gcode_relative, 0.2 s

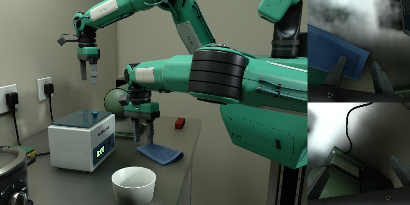R 491 -518 204, 0 0 -100, 0 -100 0, 110. L 413 -222 40, -3 8 -100, 34 -93 -9, 46. Camera 820 517 351, -50 -84 -22, -86 51 1

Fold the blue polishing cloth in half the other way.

T2 G91 G1 X-6.4 Y16.9 Z10.9 A-2.7 B-0.7 C0.0 S45.8
